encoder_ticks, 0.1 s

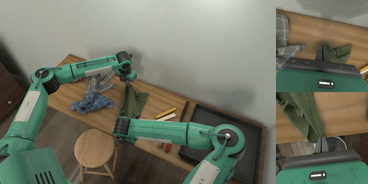R joints 102 16 -108 120 -98 70 -75, 442 24 38, 18 8 -98, 2 -100 -8, 2. L joints 90 28 -92 71 86 -83 44, 744 179 54, 11 -1 -99, 0 -100 1, 2. Torso joints 579. Base. Camera 133 -191 927, 53 26 -80, 44 -90 0
3214,2233,824,3416,930,2840,1194,2,3070,2364,1000,2855,3031,1105,2546,2,579,0,0,2048

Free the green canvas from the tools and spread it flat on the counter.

3215,2235,824,3426,928,2842,1202,0,3070,2362,1001,2850,3031,1105,2542,0,579,0,0,2048
